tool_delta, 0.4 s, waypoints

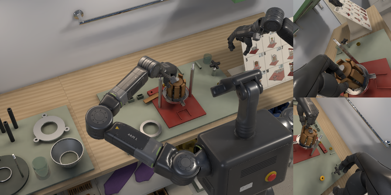R 382 1151 1311, 0 100 0, -82 0 58, 43, tips 15 18 124, 23 76 125, 6 76 125, -9 40 66, -21 39 59. L 92 1264 1224, 7 99 8, -63 11 -77, 0, tips 15 -35 125, 16 -57 126, 7 -45 65, -10 -42 58, -22 -41 52. Base. Camera 1434, -1 74 67, 100 1 0

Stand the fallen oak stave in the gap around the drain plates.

R500500500500500500499t500500500i500500500m500500500r500500500l499500500 L500500500500500500509t500506500i499492499m500501504r500500502l500501503 B500500500
